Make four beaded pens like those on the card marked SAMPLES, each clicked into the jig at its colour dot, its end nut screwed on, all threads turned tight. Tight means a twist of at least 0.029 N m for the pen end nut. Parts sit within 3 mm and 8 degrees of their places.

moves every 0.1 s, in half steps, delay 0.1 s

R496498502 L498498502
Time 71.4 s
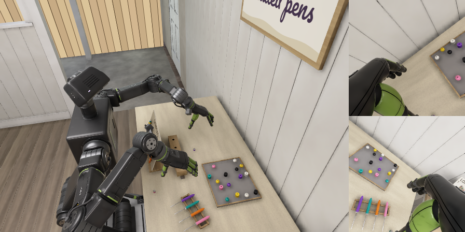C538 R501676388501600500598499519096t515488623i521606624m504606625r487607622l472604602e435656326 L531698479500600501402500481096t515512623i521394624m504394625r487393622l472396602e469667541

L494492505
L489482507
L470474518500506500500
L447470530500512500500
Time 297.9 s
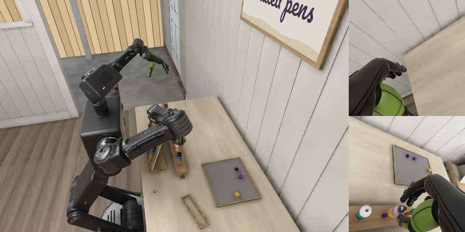C538 R499719472500600500598500479022t515528624i524565625m506565625r490541566l479539560e504642413 L472671579500600500405500470096t515512623i521394624m504394625r487393622l472396602e392671589

R500498496502392500500
R498498496500392500500
R500498496500400500500e485518399
R502498496502410500500
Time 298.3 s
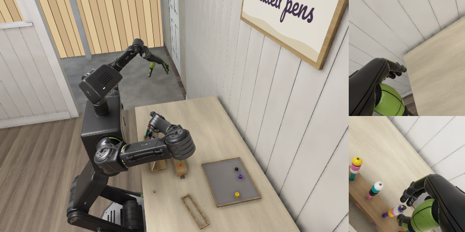C538 R499719472500600499583500556022t515528624i524565625m506565625r490541566l479539560e504645390 L472671579500600500405500470096t515512623i521394624m504394625r487393622l472396602e392671589

R502498498502418502500
R500498498502426502500
R502496500502444502500
R504496500502472500500
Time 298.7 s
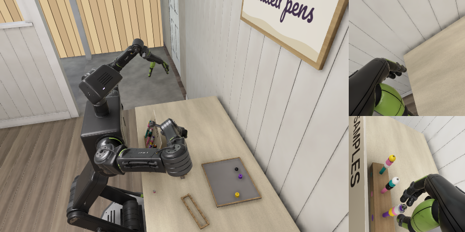C538 R499719471501600499534500594022t515528624i524565625m506565625r490541566l479539560e501648376 L472671579500600500405500470096t515512623i521394624m504394625r487393622l472396602e392671589

R502498498
hold
hold
R498498498t500505500i500495500m500496500
hold
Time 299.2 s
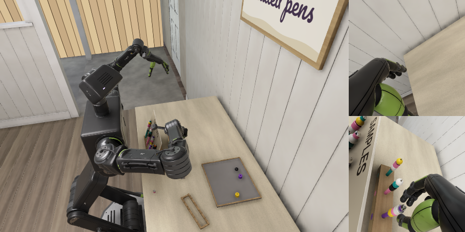C538 R499718472501600500522500598022t515528624i524565625m506565625r490541566l479539560e501648375 L472671579500600500405500470096t515512623i521394624m504394625r487393622l472396602e392671589

R498498498t500505500i500495500m500496500
R498498498500504500500t500505500i500495500m500496500
R496500496500530500500t500504500i500495500m500496500
R496502496500558500500t500504500i500495500m500496500
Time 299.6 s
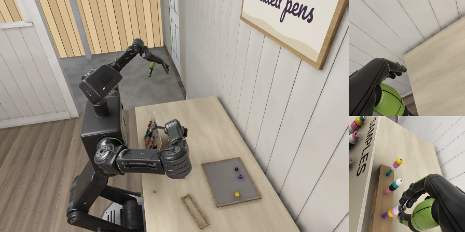C538 R499718472501600500523500597011t515534624i524559625m506561625r490541566l479539560e501648375 L472671579500600500405500470096t515512623i521394624m504394625r487393622l472396602e392671589

R498500498500576500500t500505500i500494500m500495500
R500498500502586500500t501503499i499499499m500499499
R500498500502596498500t501507497i499498498m500498498r500500498l500500498
R498498500500604498500t502509496i499498498m500497498r500500497
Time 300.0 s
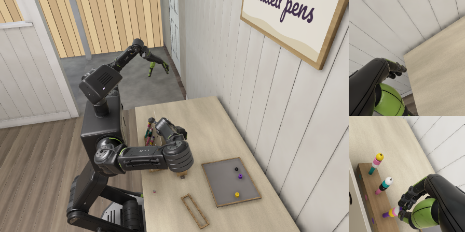C538 R499719472500600500568500573005t515536625i524555626m506557626r490541566l479539560e503647383 L472671579500600500405500470096t515512623i521394624m504394625r487393622l472396602e392671589

R498498500500608500500t501508497l501500497
R498498500500610500500i499495499r500500497e502488621
R498498498500610498500m499495498r500500497l501501497
R498498498498610498500
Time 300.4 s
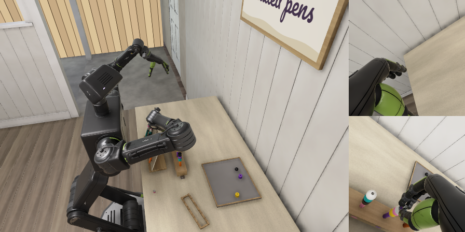C538 R499719472500600501600500503004t515538624i524556625m507558625r490541563l479539557e505645406 L472672579500600500405500470096t515512623i521394624m504394625r487393622l472396602e392671589

R498498498498610500500r500500497l500500498e485496584
R498498498500610500500l500500498e480488571
R498498498500610500500r500501497l500500498e495520549
R498498498500610500500e515562526
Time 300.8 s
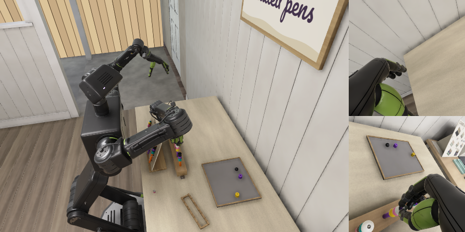C538 R499719472502600501570499429003t515538624i524555625m506558625r490540560l479540554e502644424 L472672579500600500405500470096t515512623i521394624m504394625r487393622l472396602e393671589

R500498498502608500500r500501497l500501498e519568512
R500498496502608500500
R500498496500608500500e502506498
R500498496500608500500t500507498r500501499l500501499
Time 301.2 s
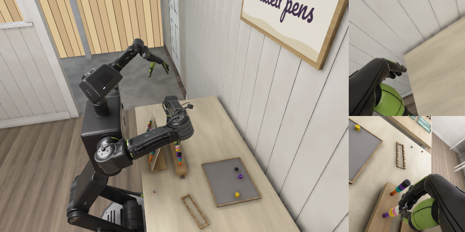C538 R499719473502600500496500400003t515538624i524555625m506558625r490541557l478541552e506656427 L472671579500600500405500470096t515512623i521394624m504394625r487393622l472396602e393671589

R500498498502608498500
R500498496502608500500
R500498496502608500500
R500498496502608500500
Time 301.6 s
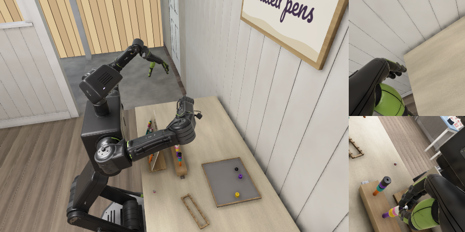C538 R499719473502600500425501434004t515538624i524555625m506558625r490542556l478542551e507656420 L471671579500600500405500470096t515512623i521394624m504394625r487393622l472396602e393671589

R500498496502608500500
R500498496502608500500
R497498494502608500500
R497498494502608500500e482468409
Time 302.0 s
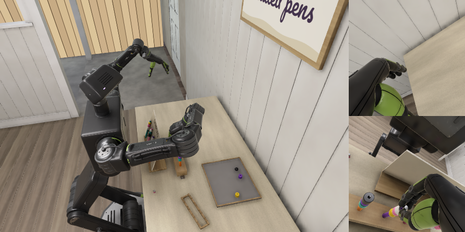C538 R499719472501600499401501510004t515538624i524555625m506558625r490542556l478542551e509656403 L472671579500600500405500470096t515512623i521394624m504394625r487393622l472396602e393671589

R498496496502608498500
R498498496502608498500
R496498496502608498500
R494498499502608498500
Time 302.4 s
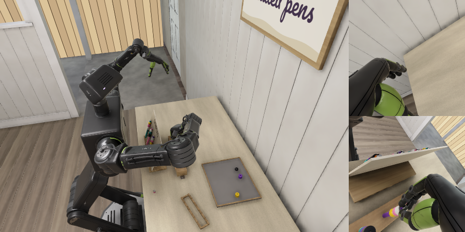C538 R499719472501600499439501580003t515538624i524554625m506558625r490542556l478542551e504648385 L472671579500600500405500470096t515512623i521394624m504394625r487393622l472396602e392671589

R492498501502598500500t499506498i499497499r500501500e425356551
R494496499502582500500e412354597
R502496496502554498500
R504496496500524496500
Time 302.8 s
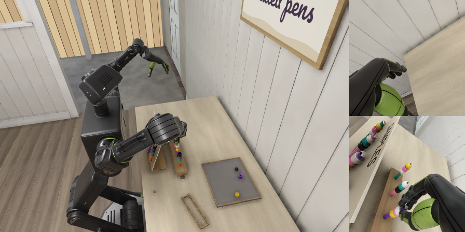C538 R498719472499600500507500600004t514538624i524554625m506558625r490543556l478542551e489621393 L472671579500600500405500470096t515512623i521394624m504394625r487393622l472396602e392671589

R501498494500506498500
hold
hold
R498494498500498500500t501506499
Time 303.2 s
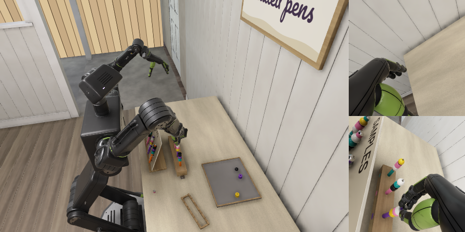C538 R499719472501600500519500598004t514538624i524554625m506558625r490543556l478542551e484615399 L472671579500600500405500470096t515512623i521394624m504394625r487393622l472396602e392671589

R498494500500492500500t500503499i500499499m500498499
R498496500500468500500t500499500i500501500m500501500e533542456
R498496500500440500500t500498500i500503500m500503500
R502496498500416502500t500496500i500505500m500505500e580628421
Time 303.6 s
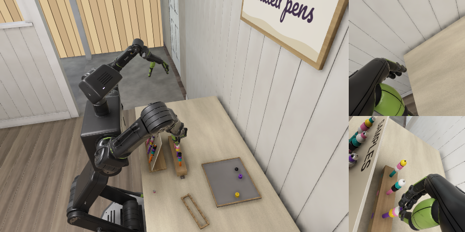C538 R499719472501600500508500600005t514537624i524555625m506558625r490543556l478542551e488619394 L471672579500600500405500470096t515512623i521394624m504394625r487393622l472396602e392671589

R505498493500400500500t500493500i500509500m500507500r500499502l500499501
R505500493500394500500t501493500m500504500r500500504l501498505
R500500500500392502500t501496500r500499504l500499504
R496500502500390502500m501500500r500498507l501498504
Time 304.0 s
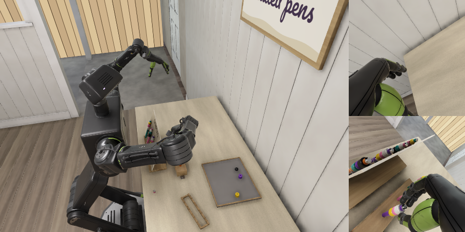C538 R500718471501600500442501582019t514530624i524563625m506565625r490542558l478541552e503644385 L472671578500600501405500470096t515512623i521394624m504394625r487393622l472396602e392671589

R494500503500390502500l501499505
R496500500500390500500l501499504
R498500498498390500500r500500502
R498498498498390500500l500500501e499506599
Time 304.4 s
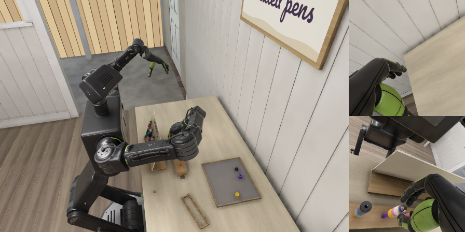C538 R500718472500600501401500513021t515529624i524564625m507565625r490540565l479539558e509655402 L472672579500600500405500470096t515512623i521394624m504394625r487393622l472396602e392671589

R496498500498392500500e489490594
R496498500498392498500
R496500500500390498500
R496498498500390498500
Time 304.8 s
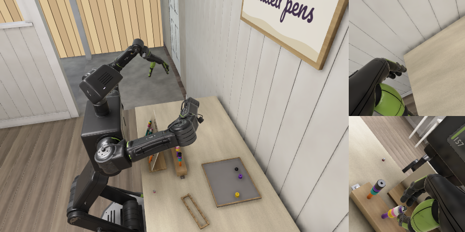C538 R499718472500600500429500429021t515529624i524564625m507565625r490540566l479539559e506655423 L472672579500600500405500470096t515512623i521394624m504394625r487393622l472396602e392671589

R496500498498390498500e490498537
R498500498498392498500
R498500498500392500500
R498498498500390500500e490470499
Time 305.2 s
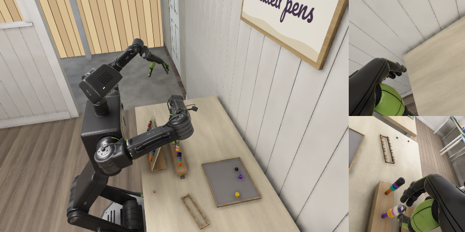C538 R499719472500600499493499400021t515529624i524564625m507565625r490540566l479539559e505654427 L472671579500600500405500470096t515512623i521394624m504394625r487393622l472396602e392671589

R496496498500392500500e479436494
R496496496500392500500e480434480
R498498496500392500500
R497500494500392502500
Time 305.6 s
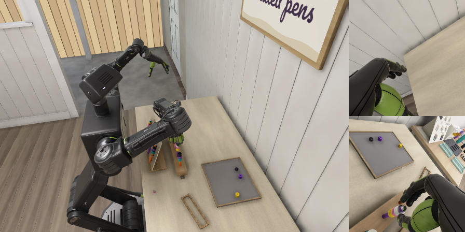C538 R499718473501600500568499427021t515529624i524564625m507565625r490540566l479539559e502643425 L472671579500600500405500470096t515512623i521394624m504394625r487393622l472396602e392671589

R500496496500392502500
R500498496500392500500
R500498496500394500500
R498498496500394500500
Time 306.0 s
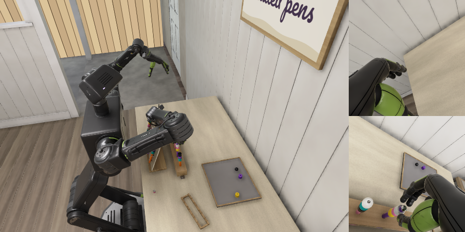C538 R499719472501600499600499509021t515529624i524564625m507565625r490540566l479539559e504642403 L472671579500600500405500470096t515512623i521394624m504394625r487393622l472396602e393671589

R500498496500392502500
R500498496502400502500
R502498496502408502500
R502500496500418502500
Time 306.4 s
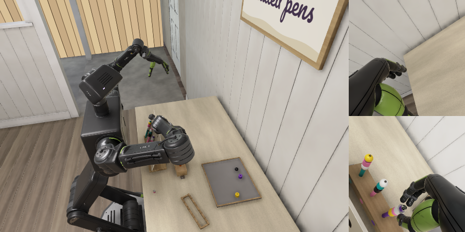C538 R499718472501600499571500571021t515529624i524564625m507565625r490540566l479539559e503646385 L472671579500600500405500470096t515512623i521394624m504394625r487393622l472396602e393671589

R502498498500426502500e486498467
R502498500502444502500
R502496500504474500500
R500498498502494500500
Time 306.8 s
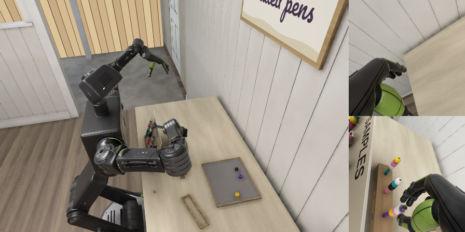C538 R499718472501600499525501597021t515529624i524564625m507565625r490540566l479539559e500647376 L472671579500600500405500470096t515512623i521394624m504394625r487393622l472396602e392671589

hold
hold
Rt500504500i500496500m500495500
hold
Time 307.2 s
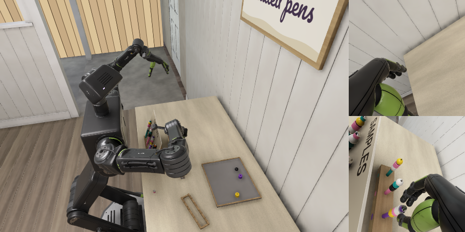C538 R499718472501600500522500598021t515529624i524564625m507565625r490540566l479539559e500647375 L472671579500600500405500470096t515512623i521394624m504394625r487393622l472396602e392671589

Rt500504500i500495500m500495500
Rt500504500i500495500m500495500
Rt500504500i500495500m500495500
Ri500495500m500495500
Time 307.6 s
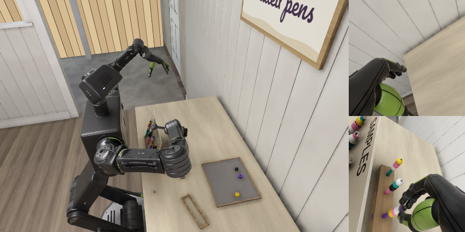C538 R499718472501600500522500598010t515534624i524558625m507558625r490540566l479539559e500647376 L472671579500600500405500470096t515512623i521394624m504394625r487393622l472396602e392671589

Ri500495500m500499500
Rt500499500i500495500
Rt501505498i499498499m499497498
Rt501511497i499497498m499494497r500500498l500501498
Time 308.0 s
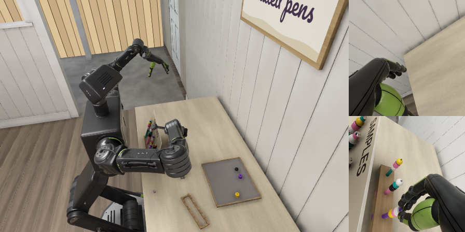C538 R499718472501600500522500598006t515534624i524554626m507557625r490540566l479539559e500647376 L472671579500600500405500470096t515512623i521394624m504394625r487393622l472396602e392671589

Rr500500497l501500497
Rt501510497m500495498
R500498496500512500500i499496498r500500497l501500498
R498500496500538500500r500500497l500500498e505506511
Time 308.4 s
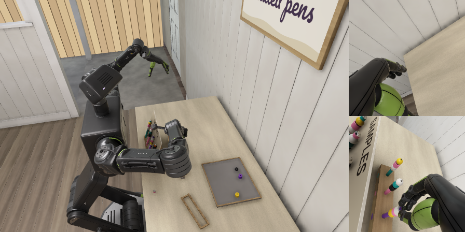C538 R499718472501600500523500597004t515537624i524555625m506556625r490540563l479539557e500647376 L472671579500600500405500470096t515512623i521394624m504394625r487393622l472396602e392671589

R496502498500564500500l500500498
R498500500502580500500i498495498r500500497l500500498
R498500500502588498500t500510497m500494498l500501498
R498500500500596498500t501512496i498494498r499501497l500501498e519482594
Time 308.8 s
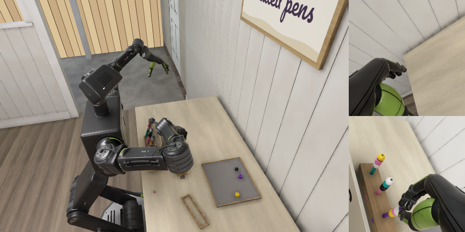C538 R499719472500600500566499575004t515537624i524555625m506556625r491540560l479539554e502648380 L472671579500600500405500470096t515512623i521394624m504394625r487393622l472396602e392671589

R498500500500602500500i499493498m500493497l500501498
R498500500500606500500
R498500500500606500500r500501498l500501499e501490617
R498500498498606500500l500501499
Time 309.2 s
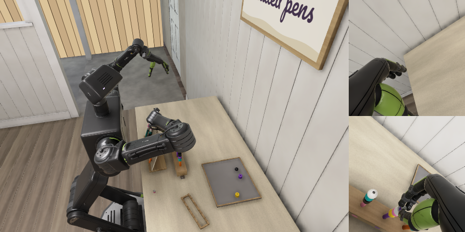C538 R499719472501600501600499509003t515537624i524555625m507555625r490541557l479540552e505645401 L472671579500600500405500470096t515512623i521394624m504394625r487393622l472396602e392671589

R498500498498608500500
R498502498498608500500e485498582
R500500498498606500500e481490567
R500500498500606500500e497522547
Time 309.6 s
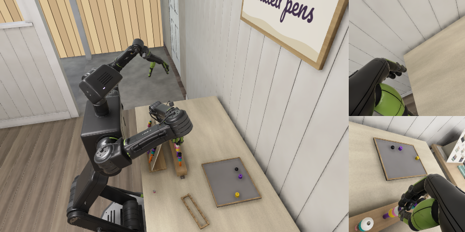C538 R499719473502600501576499435003t515537624i524554625m507555625r490542556l478541551e503645421 L472672579500600500405500470096t515512623i521394624m504394625r487393622l472396602e392671589

R500500498500606500500e517564524
R500500496500606502500e518566514
R500500496500604502500
R500500496502606500500e502506500
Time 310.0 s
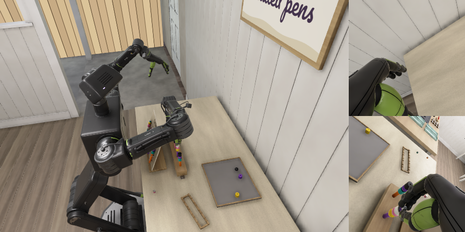C538 R499719473501600500507500400003t513537624i524554625m507556625r490542556l478541551e505653427 L472672579500600500405500470096t515512623i521394624m504394625r487393622l472396602e393671589

R500500498502606498500
R500498498502606500500
R500500496502604500500t505512496i498496498m499491496r500501500
R501500494502606500500
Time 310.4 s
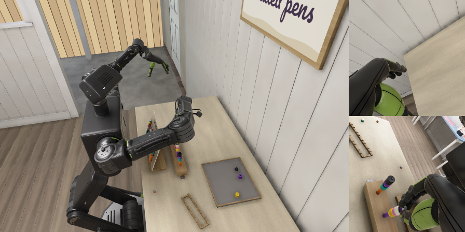C538 R499719473501600500434501425003t512537624i524553625m507556626r490542556l478541551e506655424 L471671579500600500405500470096t515512623i521394624m504394625r487393622l472396602e393671589

R499498494502606500500
R499498494500606500500t506512496
R498498496500606500500
R498498496502606500500
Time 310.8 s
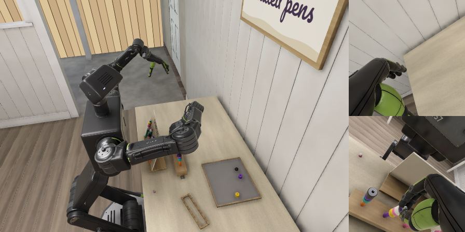C538 R500719472501600499400501494003t513537624i523554625m507556626r490543556l478541551e509656409 L472671579500600500405500470096t515512623i521394624m504394625r487393622l472396602e393671589

R498498496502604500500
R497498494502604498500
R498498496502604498500e469452423
R496498496502606498500t506512496
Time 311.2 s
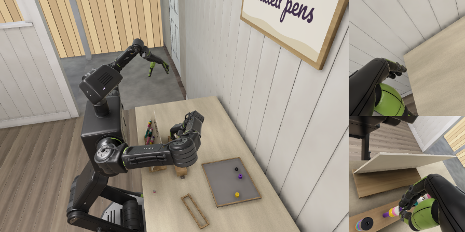C538 R500719472501600499426501567003t513537624i523554625m507556626r490543556l478541551e507652390 L472671579500600500405500470096t515512623i521394624m504394625r487393622l472396602e392671589

R496498498502602498500
R494498499504588498500e445390512
R496498498502570498500
R498498496500542500500t499512496i500499500m499490495
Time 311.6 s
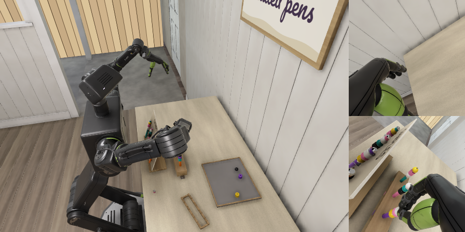C538 R499719472501600500487500599001t519538624i523551624m507556626r490543556l478541551e497634384 L472671579500600500405500470096t515512623i521394624m504394625r487393622l472396602e392671589

Rt497508497i500501500m499491495
R502498496502502498500t495503499m499496498
Ri500499500
Rt496502500
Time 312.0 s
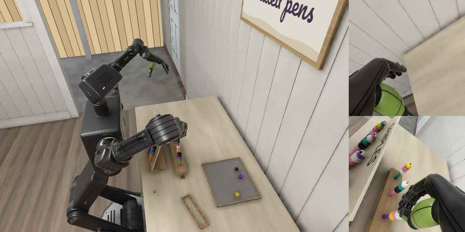C538 R499719472501600500499500600000t520542622i523553624m506553624r490543556l478541551e492625389 L471672579500600500405500470096t515512623i521394624m504394625r487393622l472396602e392671589

R500498496t496504499i500497499m500497499
R500496496t496502499i500498499m500498499r500500501l500500501
R501494494500498500500t496496500i500503500m500503500r500500503l501499503
R502494496500482500500t496489502i501509501m500509501r500497505l501497505
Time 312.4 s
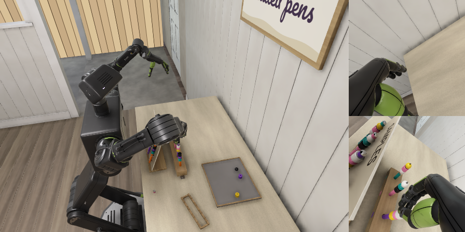C538 R499719472501600500499500600000t519542623i524554625m506554624r490543557l478541551e491624389 L471671579500600500405500470096t515512623i521394624m504394625r487393622l472396602e392671589

R502496496500456500500t496487502i501510501m500511501r500498505l500499504
R504500496500430500500t496487502i500508501r500499503l500499503
R504500496500410500500m500504500r500500502
R502498498500400500500t499498500r500500502l500500502
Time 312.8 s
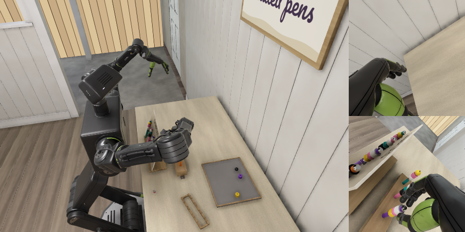C538 R499718471501600500462500593020t515529625i524564626m506565625r490540562l478539556e499638382 L472671578500600500405500470096t515512623i521394624m504394625r487393622l472396602e392671589

R500498500500396500500r500500502
R496498500500396500500r500500502l500500502
R496498500500396500500r500500502
R498498500498396500500r500500502
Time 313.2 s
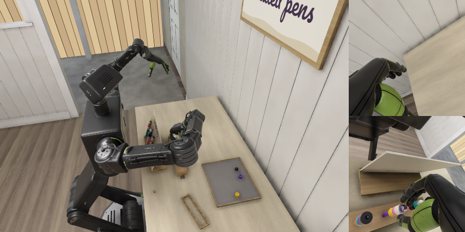C538 R500718472501600501408501540021t515528624i524564626m506565625r490540564l478539558e507654392 L472672579500600500405500470096t515512623i521394624m504394625r487393622l472396602e392671589

R498500498498396500500l501500501e505506596
R498500498500396500500
R498498498500398498500
R498498498498398498500
